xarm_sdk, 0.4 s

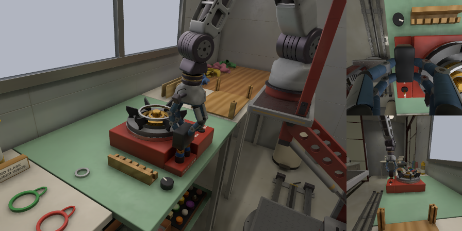R 457 425 143, 1 0 -100, 100 0 1, 33, tips 19 -23 145, 18 26 146, -18 26 146, -18 -24 145. Base. Camera 184 1005 486, 44 -79 -43, -86 -51 6
arm.set_servo_cartesian([457.2, 425.3, 143.0, 179.3, 0.1, 89.9])
arm.set_gripper_position(224)
arm.move_thumb(19.5, -23.2, 144.7)
arm.move_index(18.4, 26.0, 145.7)
arm.move_middle(-18.4, 25.6, 145.6)
arm.move_ring(-18.4, -23.7, 145.0)
base.move(0.0, 0.0, 0.0)

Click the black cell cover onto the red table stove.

arm.set_servo_cartesian([455.7, 426.4, 120.2, 178.5, 1.3, 90.2])
arm.set_gripper_position(125)
arm.move_thumb(18.7, 20.1, 116.4)
arm.move_index(18.4, -33.9, 96.4)
arm.move_middle(-18.4, -34.1, 96.5)
arm.move_ring(-18.4, 34.4, 98.1)
base.move(0.0, -0.1, 0.0)
